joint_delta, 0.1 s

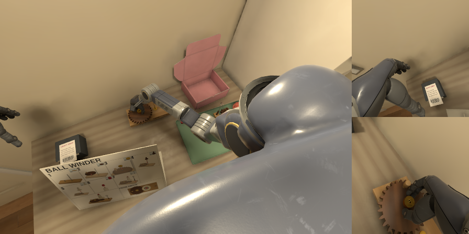R joints 12 28 -34 58 27 -49 -8, 568 -87 64, -11 9 -99, 93 37 -7, 33, tips 15 23 124, 23 71 126, 6 71 125, -10 40 64, -22 39 59. L joints 53 54 -48 107 41 -99 18, 509 289 390, 0 0 -100, -100 0 0, 96, tips 15 12 123, 21 -106 124, 4 -106 125, -13 -107 122, -28 -104 102. Torso joints 733. Base. Head -33 62. Camera 89 -35 795, 39 -26 -88, -55 -84 0

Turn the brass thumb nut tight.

R501501501498503498498499t500500500i500500500m500499500r500500502l500500500 B500500500
